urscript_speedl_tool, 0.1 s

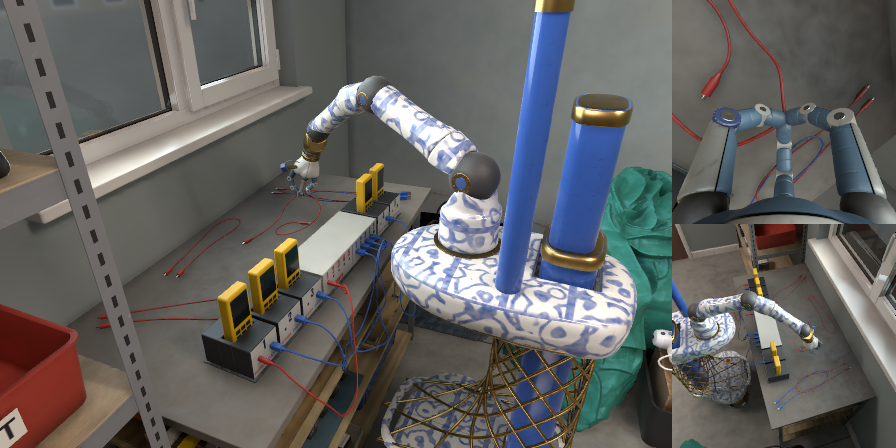R -152 666 1492, -32 94 15, -2 -17 99, 0, tips 0 -6 133, 7 5 136, -6 4 132. Base. Camera 1501, -2 47 88, 100 4 0

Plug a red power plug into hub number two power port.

speedl(in_tool([-0.077, 0.084, 0.072, 0.05, -0.03, 0.11]), a=5)
rq_move(255)
set_thumb([0.000, 0.000, 0.000])
set_index([0.000, 0.000, 0.000])
set_middle([0.000, 0.000, 0.000])
set_base([0.000, 0.000, 0.00])
